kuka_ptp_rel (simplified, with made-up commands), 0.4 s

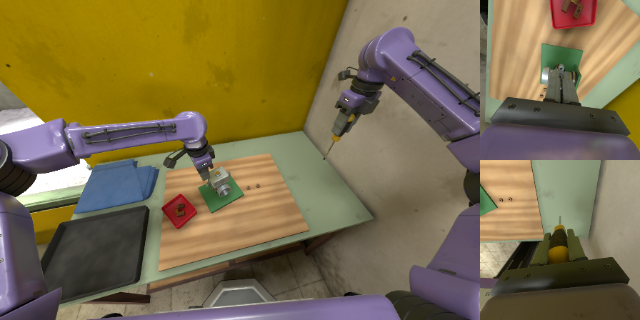R joints 114 57 88 82 -23 -143 -115, 528 -359 328, 0 0 -100, 31 -95 0, 30. L joints 118 32 65 102 -40 -92 26, 483 98 182, 0 -1 -100, 89 45 0, 8. Torso joints 686. Base. Camera 129 -5 641, 67 -5 -74, -7 -100 0

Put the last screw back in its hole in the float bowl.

R: PTP_REL {A1 0.12, A2 0.06, A3 -0.05, A4 0.21, A5 0.09, A6 -0.03, A7 0.17}
R: GRIP(0.0)
L: PTP_REL {A1 -0.69, A2 0.07, A3 -1.15, A4 0.90, A5 -2.28, A6 2.34, A7 0.35}
L: GRIP(0.0)
